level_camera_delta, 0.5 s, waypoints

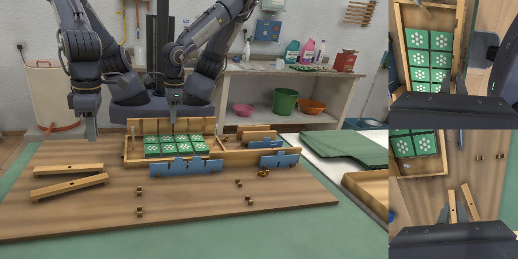R -248 311 572, 0 100 0, 22 0 -98, 17. L -53 347 793, 0 100 0, -22 0 98, 12. Base. Camera 452, 3 43 90, 100 -7 0

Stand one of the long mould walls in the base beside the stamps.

L500513498500500500488 B500500500
